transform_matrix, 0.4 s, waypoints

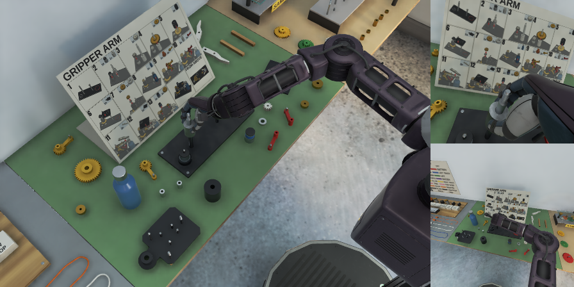R 601 79 120, 11 39 -91, 96 -29 0, 23, tips 13 21 104, 21 56 105, 5 56 105, -9 36 47, -18 35 42. Base. Camera 121 480 1022, 37 -38 -85, -72 -69 0
matrix: 0.263 0.958 0.113 0.601 0.874 -0.286 0.393 0.079 0.409 -0.005 -0.912 0.120; gripper: 0.023; thumb: 0.013 0.021 0.104; index: 0.021 0.056 0.105; middle: 0.005 0.056 0.105; ring: -0.009 0.036 0.047; little: -0.018 0.035 0.042
base: 0.000 0.000 0.000

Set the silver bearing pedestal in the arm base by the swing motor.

matrix: 0.264 0.958 0.108 0.601 0.872 -0.285 0.398 0.079 0.412 -0.010 -0.911 0.080; gripper: 0.008; thumb: 0.015 0.040 0.099; index: 0.019 0.046 0.102; middle: 0.005 0.047 0.101; ring: -0.009 0.037 0.047; little: -0.018 0.034 0.043
